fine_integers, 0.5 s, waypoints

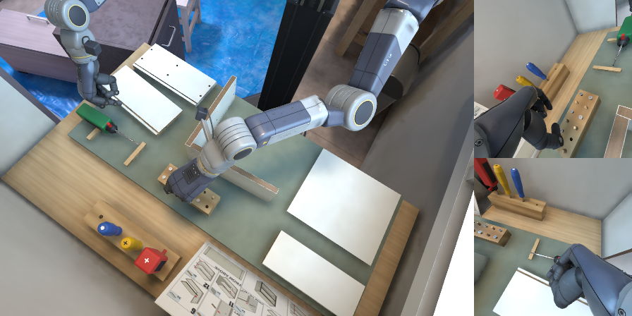R 481 -392 149, -21 48 -85, 90 -24 -36, 0, tips 21 44 80, 18 47 124, 6 44 74, -10 40 66, -22 39 60. L 624 -99 153, 0 1 -100, -77 64 1, 17, tips 17 -24 107, 17 -68 108, 6 -43 74, -10 -40 66, -21 -39 60. Base. Camera 762 39 840, -35 -7 -93, -38 92 7
48064,-39167,14908,-21212,-15016,-1413,0,2091,4423,8024,1764,4741,12426,610,4404,7447,-1015,3995,6629,-2211,3860,5973,62405,-9945,15294,-13251,28473,114,1697,1678,-2373,10681,1703,-6802,10814,601,-4339,7435,-964,-4042,6622,-2122,-3898,6011,0,0,0

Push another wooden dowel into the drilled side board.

45032,-34835,15444,-19887,-11415,-793,0,2086,4414,8017,1751,4833,12482,612,4403,7437,-1055,4023,6652,-2202,3863,5964,63499,-9980,9909,-12647,28766,43,1050,1700,-2923,10701,1737,-6447,10789,605,-4332,7471,-1064,-4041,6621,-2122,-3898,5811,-2,-4,-1
